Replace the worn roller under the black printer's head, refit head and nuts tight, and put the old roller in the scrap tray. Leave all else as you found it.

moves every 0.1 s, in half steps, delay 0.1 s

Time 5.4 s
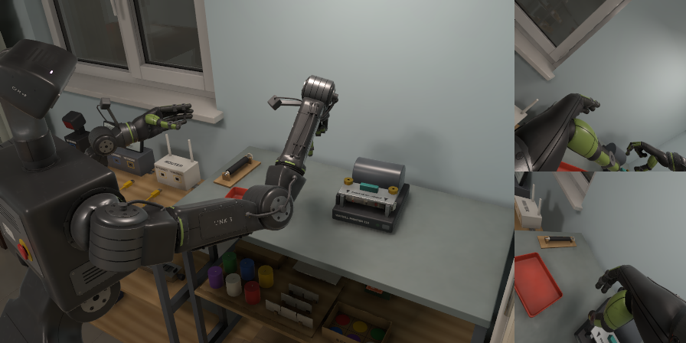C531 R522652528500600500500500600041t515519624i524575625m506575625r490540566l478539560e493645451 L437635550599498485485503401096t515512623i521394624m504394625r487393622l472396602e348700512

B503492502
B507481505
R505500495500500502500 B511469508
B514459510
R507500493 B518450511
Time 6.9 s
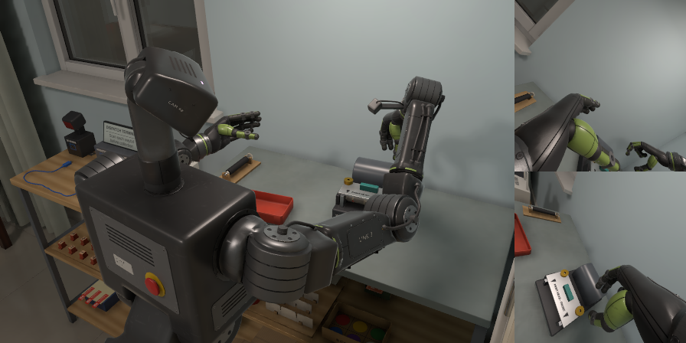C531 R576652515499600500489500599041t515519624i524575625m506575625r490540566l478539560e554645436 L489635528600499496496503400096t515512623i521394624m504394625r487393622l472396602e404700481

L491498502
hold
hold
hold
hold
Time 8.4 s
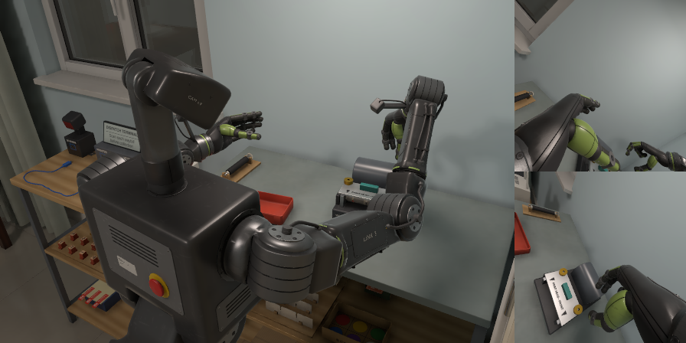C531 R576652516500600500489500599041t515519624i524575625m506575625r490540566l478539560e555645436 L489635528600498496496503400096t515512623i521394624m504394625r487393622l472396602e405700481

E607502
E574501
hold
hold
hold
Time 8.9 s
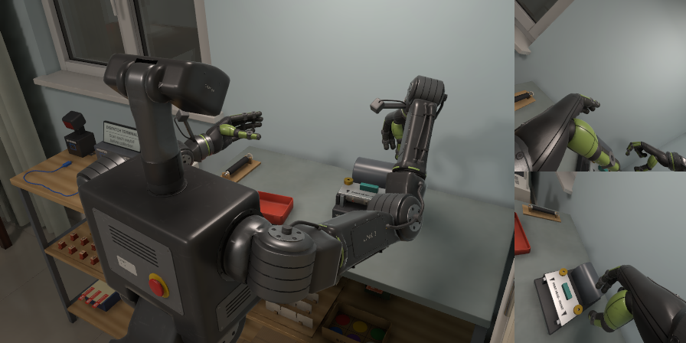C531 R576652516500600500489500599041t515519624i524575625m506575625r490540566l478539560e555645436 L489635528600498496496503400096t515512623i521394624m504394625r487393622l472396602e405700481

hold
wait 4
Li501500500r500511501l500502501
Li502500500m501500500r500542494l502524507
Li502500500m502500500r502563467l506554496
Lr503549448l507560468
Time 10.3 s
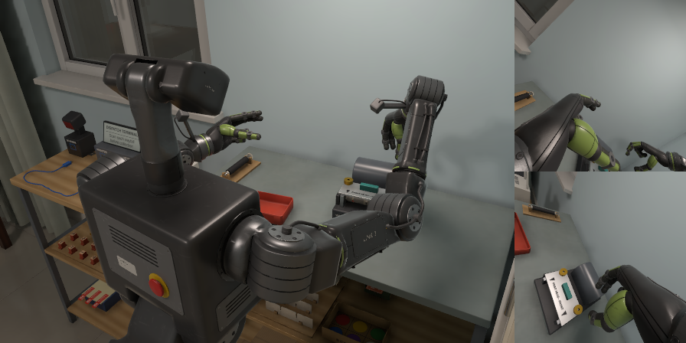C531 R576652516500600500489500599041t515519624i524575625m506575625r490540566l478539560e555645436 L489635528600498496496503400096t515512623i523394624m506394625r490461570l478462562e405700481

R506518468500502500500 L522504500510508515500t500488501
R508546471 L546510499519516528500t500486501i501512500m500512500
R503580492 L571514497526524541500t500488500i501511500m500512500l501500500
R499584507 L583518500530528550500t500487500i500512500m500512500
R498562510 L587520503534530552500t500487500i500512500m500512500
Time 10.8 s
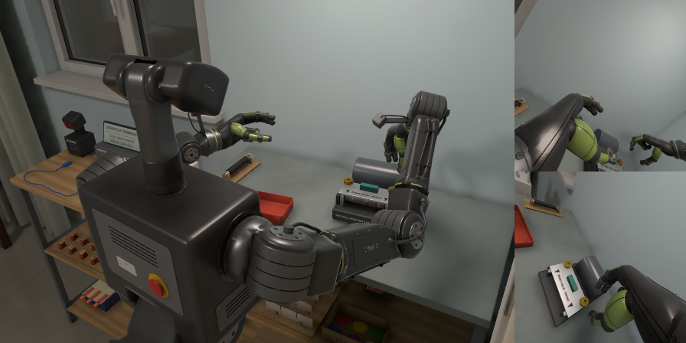C531 R577665512500600500490500599041t515519624i524575625m506575625r490540566l478539560e555656431 L501638527596523484480515403064t515493624i524416625m506413625r490460566l479461560e406690500

R498530505 L586520501534530552500t500495500i500505500m500507500
R497510499 L587518498534530552500t500497500i500503500m500505500
L588518495534530552500t500498500m501504500
L591520494534530552500t500501500m501501500
L592522495534530552500t501489498i499506499m500506498r500500499l500500499
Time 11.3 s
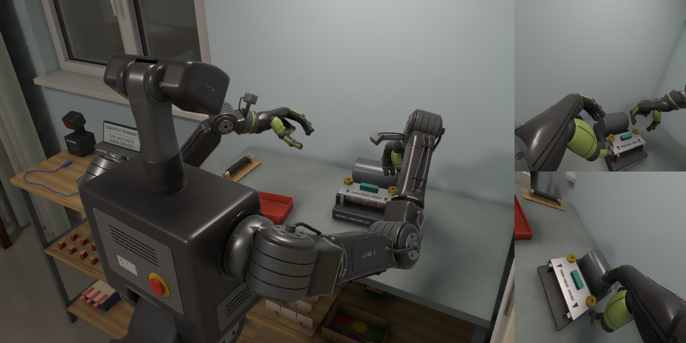C531 R577671513500600500490500599041t515519624i524575625m506575625r490540566l478539560e554658430 L523646528567570475445524420045t515484625i524424625m506424625r490460566l479461560e424668520

L592526495534530552500t500498500i500501500m500501500r500500499l500501500
L588534495534530552500t500488498i500505499m500506499r500500498l500500499
L582546494534530552500t499503501i500497501m500498501r500500501l500500501
L567560495531528547500r500500501
L546574497527524540500
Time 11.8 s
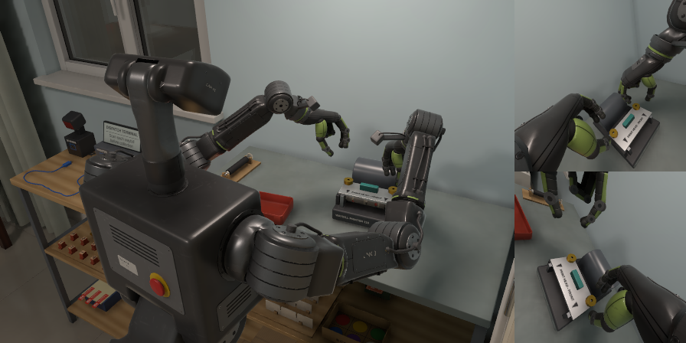C531 R577671513500600500490500599041t515519624i524575625m506575625r490540566l478539560e554658430 L545657528520597488417511445036t515477624i523427625m506427625r490460566l479461559e449649520

L527568500519516528500i500499500
L513548500511510517500
L504524500506506508500
hold
hold
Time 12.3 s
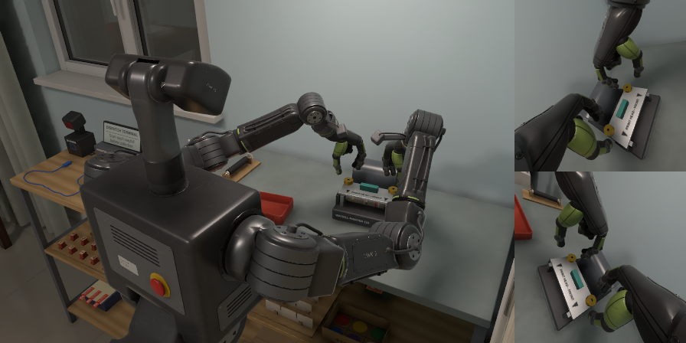C531 R577671513500600500490500599041t515519624i524575625m506575625r490540566l478539560e554658430 L549671528500600500410500456042t515481625i523425626m506425625r490460566l478461560e455647517

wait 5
L497498499
hold
hold
hold
hold
L497496499
L495496498
hold
hold
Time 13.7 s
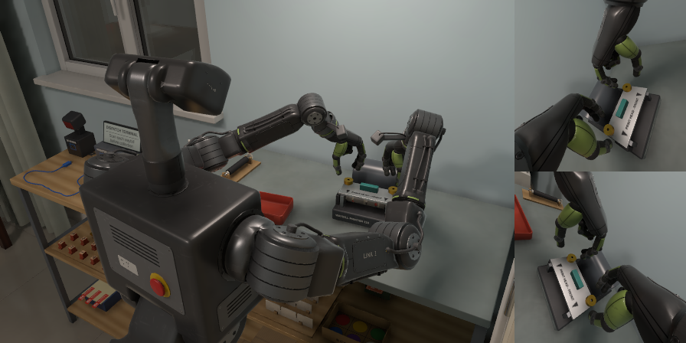C531 R577671513500600500490500599041t515519624i524575625m506575625r490540566l478539560e554658430 L549671528500600500410500456042t515481625i523425626m506425625r490460566l478461560e455648517

hold
R501526506 L501524506
R504552512500498500500 L504552512500498500500
R504558512 L503558514
R503540510502498499500 L501540506502498499500
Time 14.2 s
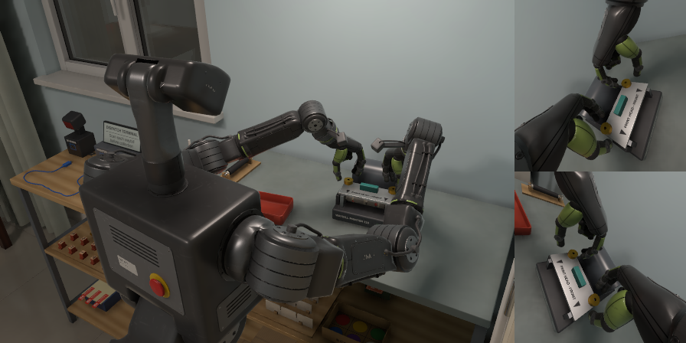C531 R578678515500600500489500599041t515519624i524575625m506575625r490540566l478539560e553659430 L550678530500600499410500456042t515481625i523425626m506425625r490460566l478461560e455650516

R498520505 L494520476
L486504451
R496496497 L480496479
R502496495 L474498524
R527496486 L470498556m499506499
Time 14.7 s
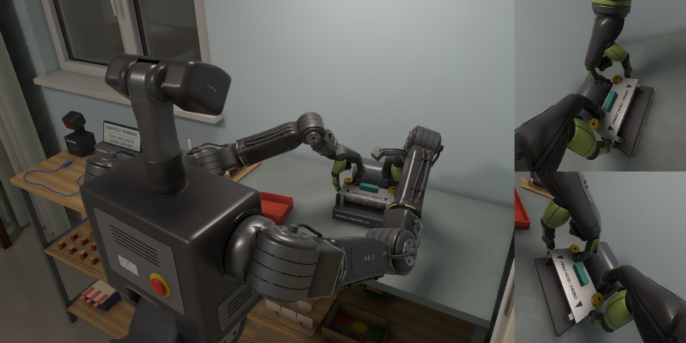C531 R579682515500600500488500599041t515519624i524575625m506575625r490540566l478539560e552661430 L548682527501600500410501456045t515481625i523425626m508418626r490460566l478461560e452655516

R544496480 L471500562m498509499
R508496480 L501500529m499508498
R460498484 L534496483i499507499m500501500
R438498485 L528494445i500502500m500498500e530492484
R444498488i501496500 L499496437
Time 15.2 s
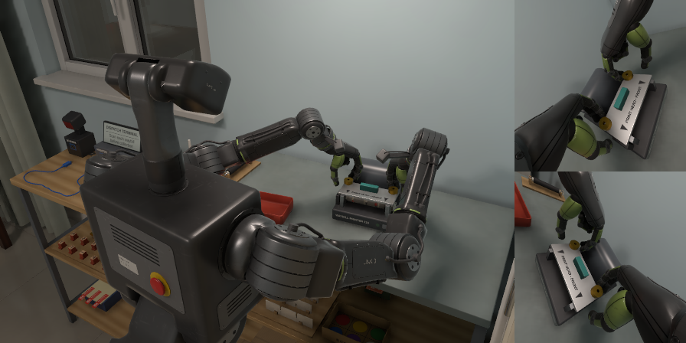C531 R577682512500600501489499599044t515519624i524578625m505579626r490540566l478539560e553665426 L550682529500600500411500455041t515481625i524426625m506426625r490460566l478461560e454653516

R479498511 L480496479i500499500
R521498532m501494499 L474498524
R554496517m501496499 L470500556m500506499
R555498489m500499500 L471500562m499510499
R511496478m500501500 L500500527m499509499
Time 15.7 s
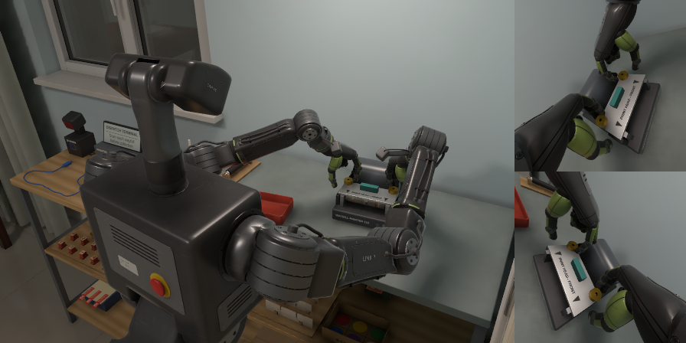C531 R582682514500600500488500599041t515519624i524575625m507574625r490540566l478539560e553660430 L546682531500600500410501456046t515481625i525419626m507423626r490460566l478461560e450654517

R460496483 L532496483i499507500m500501500
R436498486 L529496447500500500500i500502500m500498500
R443498489 L500496439
R480498510m500496500 L479498477i500499500
R523498531m500494500 L473498525
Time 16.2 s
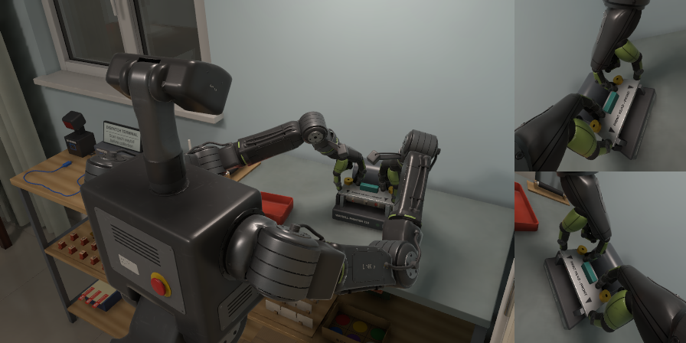C531 R575682512500600500488500599043t515519624i524575625m506578625r490540566l478539560e552665427 L548682525500600500411500455044t515481625i524425626m507420626r490460566l478461560e453655516

R552498518m500495500 L469498559
R554498490m500499500 L470500565m498509499
R511496478 L501500529m499509498
R461496482m500501500 L534496483i498507499m500502499
R436498486m500501500 L528494445i500502500m500499500
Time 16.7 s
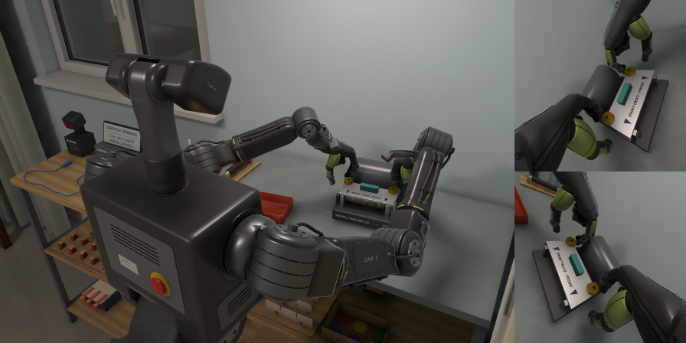C531 R580682512500600501488499599043t515519624i524579626m506575625r490540566l478539560e554662427 L548682532500600500411500455041t515481625i524425625m506427625r490460566l478461560e453653516

R443498489 L498496440e504506495
R479498511 L480498479
R521498532m501494499 L473498525
R552496518m500495499 L468500557
R553498489m500499500 L471500562m499510499
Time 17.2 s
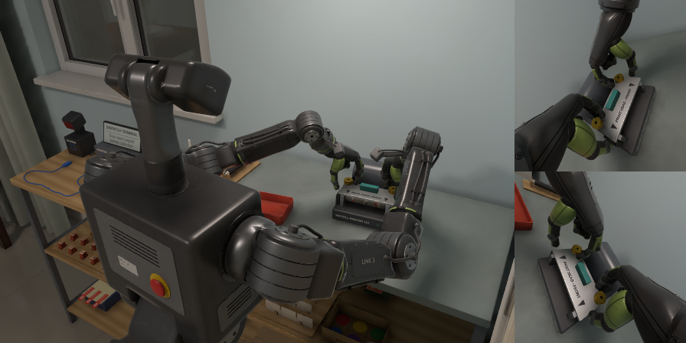C531 R580682515500600500488500599041t515519624i524575625m506575625r490540566l478539560e553660430 L547682530501600500410501456046t515481625i525421626m507419626r490460566l478461560e450654517

R511496478 L501500529i498504499m499509498
R461496482m500501500 L532498483i498507499m500501500
R436498486m500501500 L528496445i499502499m500498500
R443498489 L500496439
R479500511 L480496479i500499500
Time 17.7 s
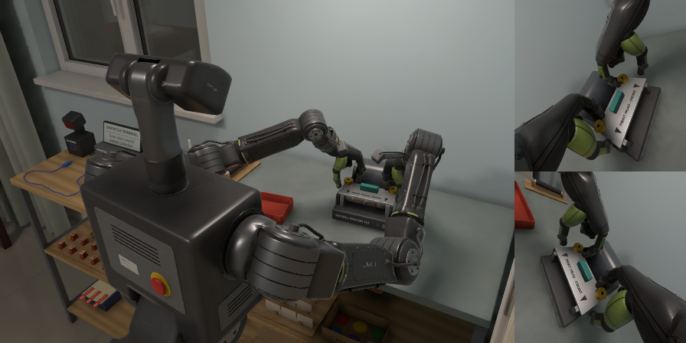C531 R576682511500600501488499599045t515519624i524576626m506580626r490540566l478539560e553664426 L550682527500600500411500455042t515481625i523426625m506424625r490460566l478461560e454653516

R523498531m501494499 L472498528
R552496518m500495499 L469500559m499505499
R554498490m500499500 L472500564m498509499
R511498478 L501500529i499504500m499509499
R461496482m500501500 L532496483i499507500m500501500
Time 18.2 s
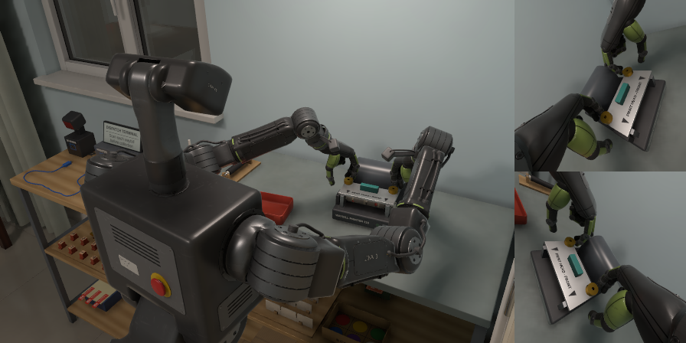C531 R584682513500600500488500599041t515519624i524575625m506574625r490540566l478539560e554659429 L545682534500600500411500455043t515481625i524422625m506425625r490460566l478461560e450654518

R436496486m500501500 L526494446i500502500
R443498489 L500496439e504504495
R479498511 L480498479i500499500m500499500e488504506
R521498532m500494499 L473498525
R552496518m500496499 L468500557m500506499
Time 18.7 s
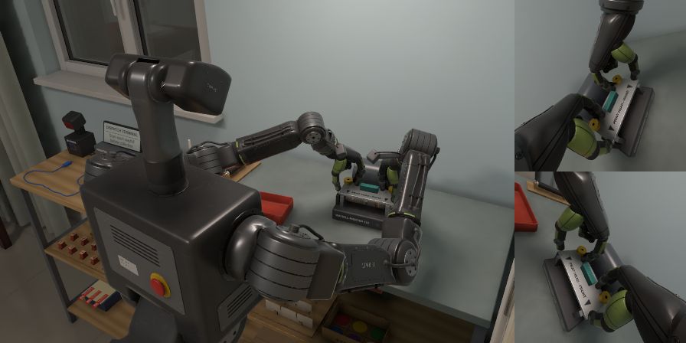C531 R576682513500600500488500599042t515519624i524575625m506577626r490540566l478539560e552665427 L548681525500600500410500456045t515481625i524425625m507419626r490460566l478461560e452654516

R554498488m500499500 L472500564m499510498
R511496478 L501500529m499509498
R464496483m500501500 L534498487i498507500m500501500
R460498492 L533496476i500502500m500498501
hold
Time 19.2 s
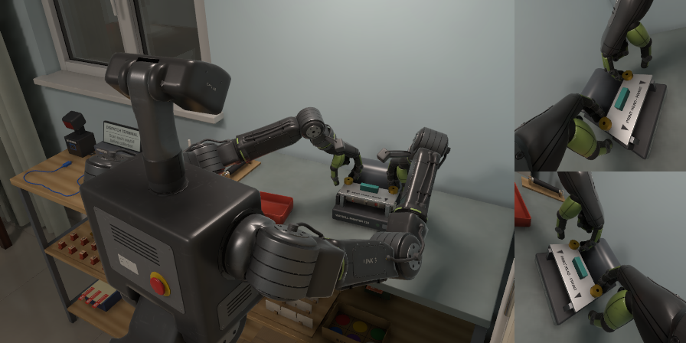C531 R579682512500600501488499599044t515519624i524579626m506575625r490540566l478539560e554662427 L550682532500600500411500455041t515481625i523425626m506426625r490460566l478461560e453652516

Ri500495499 L500496500
R494498496i500494499
Rm500498500
Ri499494499
Rm500497500
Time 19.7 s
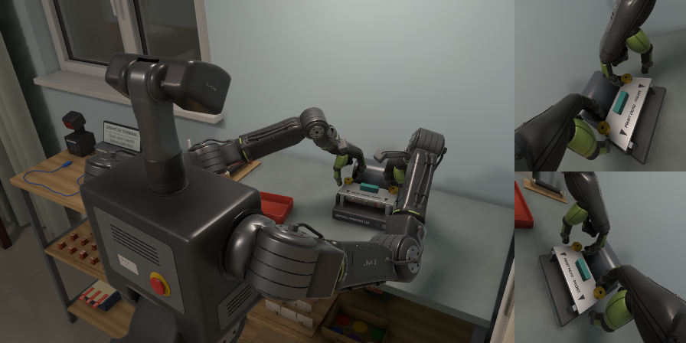C531 R579682512500600501488499599044t515519624i524578625m506577626r490540566l478539560e553663427 L550682531500600500411500455041t515481625i524425625m506425626r490460566l478461560e454652515

Ri499493499 L495498491
Rm501496499 L491498464
L483498450
Ri499492499 L478496484
R503498496 L475498526
R527498500m500496499 L469498554m499506499
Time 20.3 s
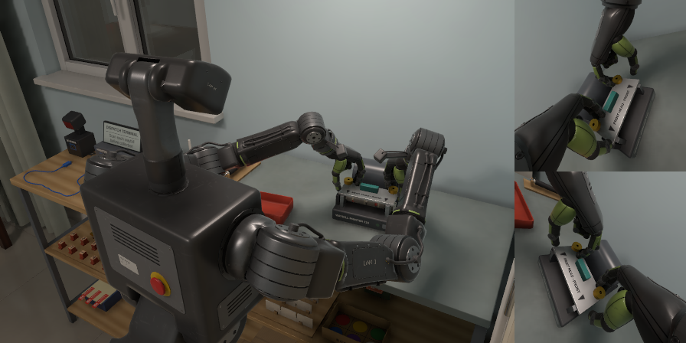C531 R579682512500600501488499599043t515519624i524577625m507577625r490540566l478539560e553663427 L548682526501600500410501456045t515481625i524425625m508419627r490460566l478461560e451654516

R538498500i499491499m500495499 L472498555m498509498
R506498495499500498500m500499500 L505500522m499507498
R461498491i499491499m500502500 L536498479i498507499m500501499
R438498485i500492500m500503501 L527496443m501498501
R443498486 L497494441i499500500e503506496
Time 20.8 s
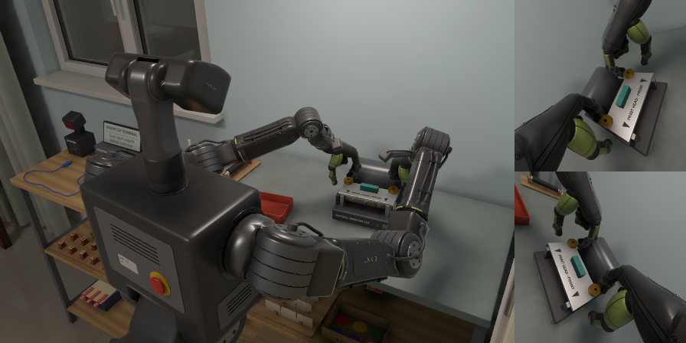C531 R580682513500600501488499599042t515519624i523578625m507573625r490540566l478539560e554662427 L549682532500600500411500455041t515481625i524425625m506427624r490460566l478461560e453653516

R483498511i500493499m500497500 L479496481i500499500
R525498532i500503500m500494499 L473498530m500502499
R556498516i501507500 L470500560m499506498
R552500487i500507500 L474502563m497510498
R506498477m500501500 L504500525m498509498
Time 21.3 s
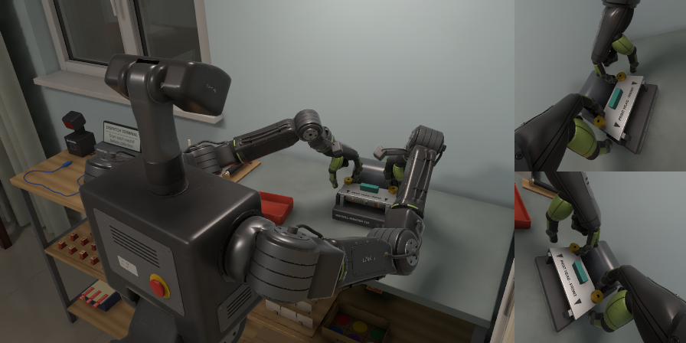C531 R583682514500600500488500599040t515519624i524574625m506575625r490540566l478539560e554659429 L546681532500600500410500456046t515481625i525419625m507423625r490460566l478461560e449653518

R457494482m500501500 L533496476i499506500m500501500
R435496486 L526494442i500502501m501498501
R446498492i501495500 L498496443i500500501
R483500515 L480498483i500499500m500499500
R525498532m500494499 L473500530
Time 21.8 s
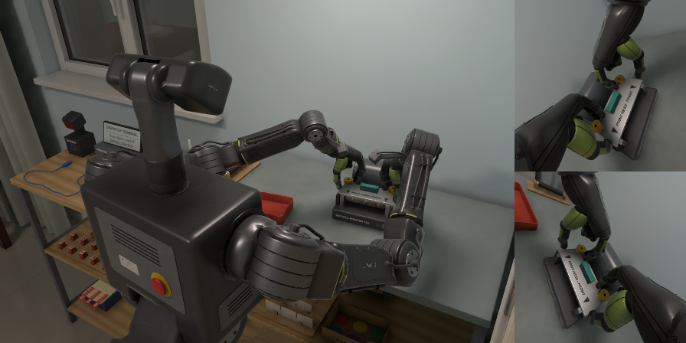C531 R574682511500600501488500599044t515519624i523575625m506579626r490540566l478539560e552665427 L549681525500600500411500455044t515481625i524425626m507420626r490460566l478461560e452654516

R555496515 L469500559m499506499
R550498488m500499500 L473500561m498510498
R504496478 L506500524i499505499m499508498
R457496482m500501500 L534496478i499507499m500501500
R436498486 L524494442i500502500m500498501
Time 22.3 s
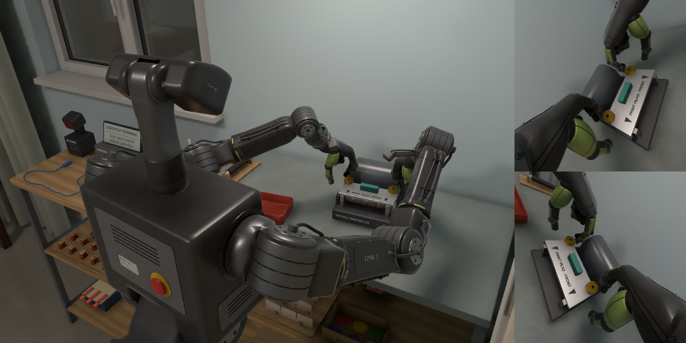C531 R582682512500600500488500599043t515519624i523578626m506575625r490540566l478539560e554662427 L547682533500600500411500455041t515481625i524424625m506427624r490460566l478461560e453653516

R445498490 L498496443e503506496
R485498514 L480498483i500499500
R525498532m501494499 L473498530
R555496515 L468500559m500506499
R550498488m500499500 L473500561m499510498
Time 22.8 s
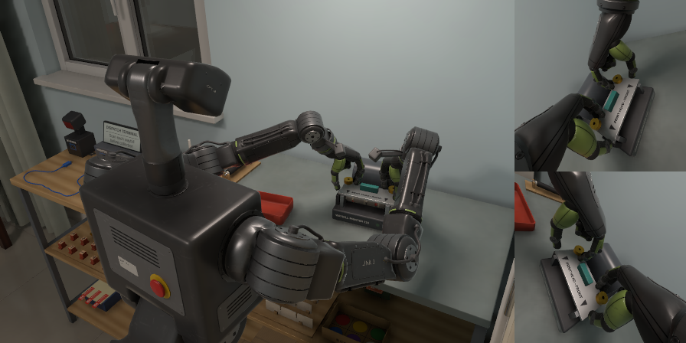C531 R579682515500600500488500599042t515519624i524575625m507575625r490540566l478539560e553660430 L547681528500600500410500456046t515481625i524423625m507417627r490460566l478461560e450654518

R507496478 L506500524i498505500m499508498
R457496482 L534496478i498507500m500501500
R436498486 L525496444i500502500m500498500
R445498490 L498496443
R482498514 L479496481i500499500m500499500
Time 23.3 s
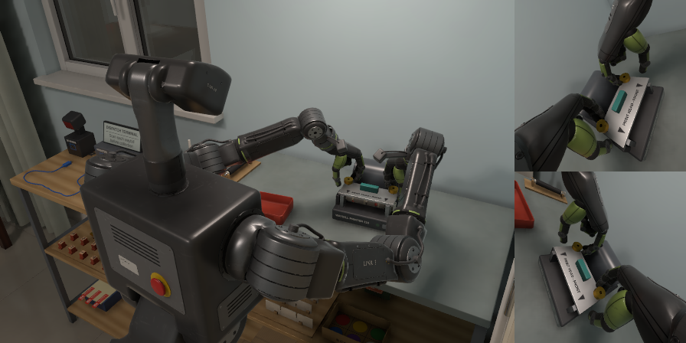C531 R577682512501600501488499599045t515519624i524577625m506579626r490540566l478539560e553664426 L550682529500600500411500455041t515481625i523426625m506426625r490460566l478461560e454653516

R525498532m500494499 L472498528i500499500
R555498515 L469500559m499506499
R552498487m500499500 L473500561m498510499
R507496478m500501500 L504500525m499509499
R457494482 L534496478i498507500m500501500
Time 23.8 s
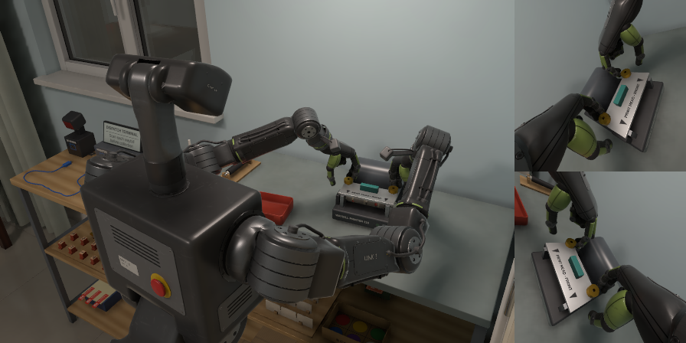C531 R584682513500600500488500599041t515519624i524575625m506574625r490540566l478539560e555659429 L545682533500600500410500455045t515481625i525419626m506424625r490460566l478461560e449654518

R436498486 L525496444i500502500
R445500490 L498496443m500498500e502506495
R482500514 L480498483m500499500
R525498532m501494499 L473498530
R555496515 L469500559m500506499
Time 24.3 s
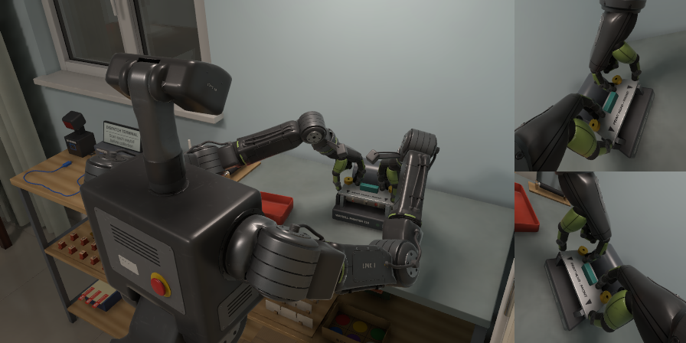C531 R576682513500600500488500599042t515519624i524575625m506577625r490540566l478539560e553662429 L548681526500600500410501456045t515481625i524425625m507419626r490460566l478461560e451654517

R552498487m500499500 L473500561m498510498
R505496479 L503500523m499508498
R456494484m500501500 L534496478i498506500m500501500
R436498486 L525494444i499502500m500498501
R445498490 L498496443
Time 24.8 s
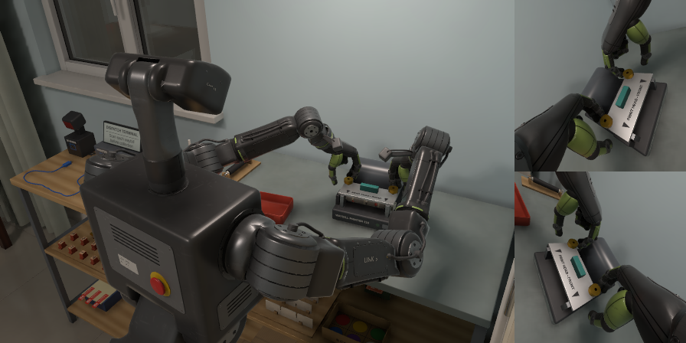C531 R580681512500600500488500599043t515519624i523579626m506575625r490540566l478539560e554662427 L549682532500600500411500455041t515481625i524425626m506427625r490460566l478461560e453652516

R484498513m500496500 L480498483i500499500
R525498532m500494499 L473498527
R555498515 L469500559m500506499
R552498487m500499500 L473502561m499510498
R506496477m500501500 L504500525m499508498
